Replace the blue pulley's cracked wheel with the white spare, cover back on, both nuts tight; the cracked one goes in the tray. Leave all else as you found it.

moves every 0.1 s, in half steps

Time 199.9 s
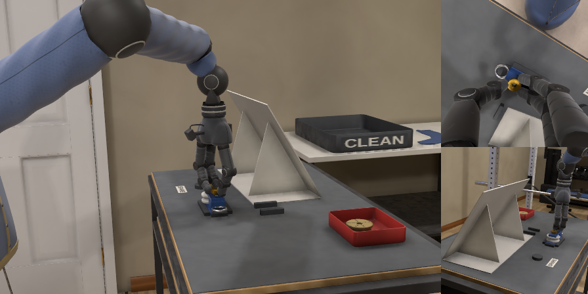C511 R500588597500600501450499587017t500476677i515516677m485516678e459488496

R498496501500590500500e498494504
R498496501500592500500
R498498501500594500500e507512499
R498498501500590500500e495490507
R497496503500588500500
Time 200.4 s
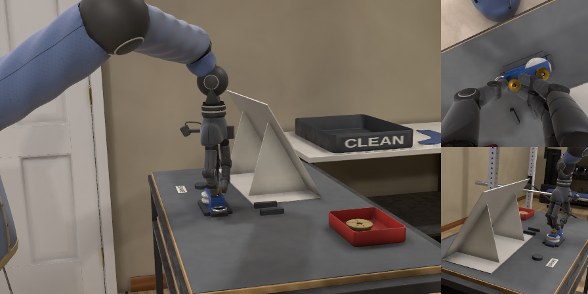C511 R500588597501600500533499594017t500477677i515516677m485516678e459487497

R498496501500586500500e507514499
R500498500500584500500e507512499
R498498501500586500500e495490504
R497498503500586500500
R496496501500578500500e504510499
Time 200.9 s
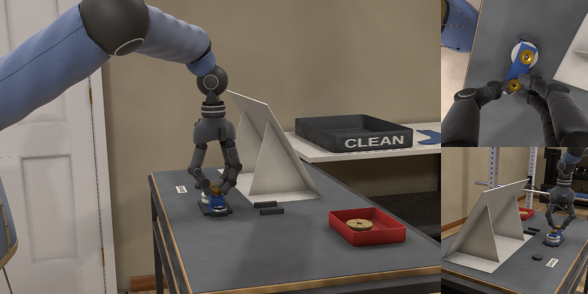C511 R499588597500600500591499542017t500476677i515516677m485516678e459487497

R498498501500544500500
R498498501500516500500
hold
hold
R498498501500498500500t500505498i500496499m500497499e497492503
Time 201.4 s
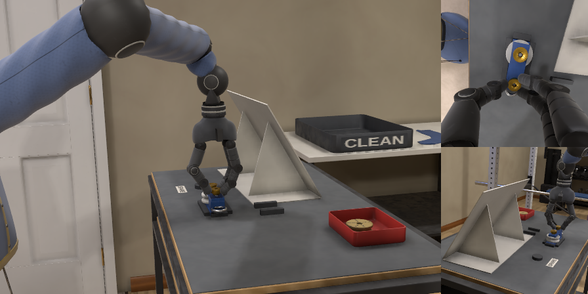C511 R500588597500600501596500530017t500476677i515516677m485516678e459488496

R498498501500496500500t500502500i500499500m500499500e492482506
R497496503500486500500t500499500i500501500m500501500e488476507
R497498503500470500500t500498500i500502500m500503500e495492504
R498498501500444500500t500496500i500503500m500504500
R500498503500418500500t500496500i500503500m500504500
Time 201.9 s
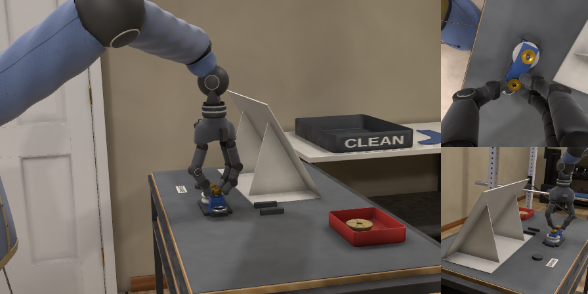C511 R500588597500600501581500559023t500473677i515519678m485519678e457484498

R497496503500406500500t500498500e488480507
R497496503499402498500t500501500i500503500m500504500
R497496503502400499500i500503500m500504500e486476508
R498498501500402500500i500503500
R498498501500400500500e485476510
